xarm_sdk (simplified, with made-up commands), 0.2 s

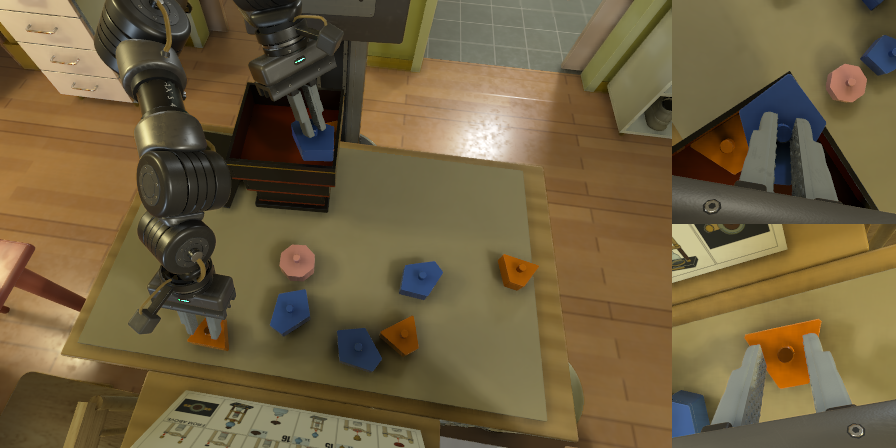R 772 -138 72, 36 -4 -93, -10 -99 0, 30. L 479 19 248, 29 28 -91, 70 -72 0, 12. Base. Camera 884 85 696, -46 -3 -89, -8 100 1
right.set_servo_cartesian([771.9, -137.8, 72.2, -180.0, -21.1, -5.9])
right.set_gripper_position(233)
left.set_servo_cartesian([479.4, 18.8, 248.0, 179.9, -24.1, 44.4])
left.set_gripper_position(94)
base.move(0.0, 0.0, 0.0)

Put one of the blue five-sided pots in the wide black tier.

right.set_servo_cartesian([772.0, -137.8, 67.9, -179.9, -21.1, -5.9])
left.set_servo_cartesian([478.3, 15.5, 244.8, 179.9, -24.1, 42.9])
left.set_gripper_position(67)
